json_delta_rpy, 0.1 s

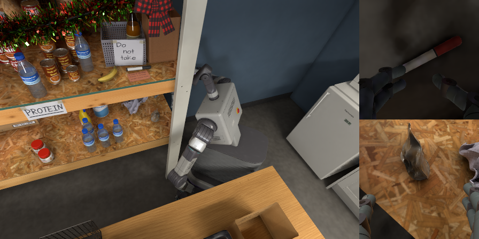R 572 -15 774, 24 51 -82, 96 -3 26, 126, tips 0 -75 146, 12 74 147, -12 74 147. L 176 383 57, -14 25 -96, -99 3 15, 39, tips 0 29 145, 12 -28 147, -12 -27 146. Camera 104 1048 1937, 19 -62 -76, -91 -39 10

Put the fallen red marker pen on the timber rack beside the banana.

{"left": {"position": {"x": -1.0, "y": 0.7, "z": -1.0}, "rotation": {"roll": -0.7, "pitch": -0.2, "yaw": -3.5}}}
